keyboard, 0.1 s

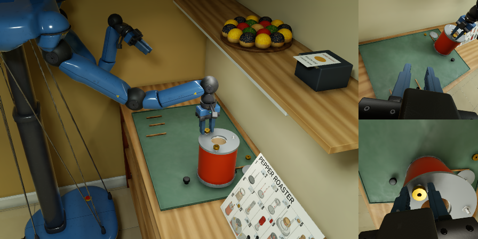R 131 920 1320, 0 100 0, 92 -1 40, 35. L -153 722 1734, 75 54 -38, -37 -13 -92, 28. Base. Camera 1156, 1 55 84, 100 -1 0

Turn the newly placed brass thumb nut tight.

R> q12 x21
